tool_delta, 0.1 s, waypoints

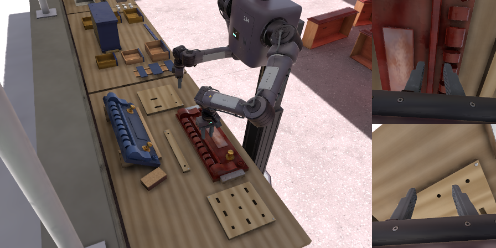R -25 1034 1476, 1 100 0, -7 0 -100, 58. L 116 1047 1044, 0 100 0, -93 0 -37, 31. Base. Camera 1137, 1 68 73, 100 -1 0

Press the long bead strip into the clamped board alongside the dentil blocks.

R500501499500500500551 L589507498499500499554 B500500500
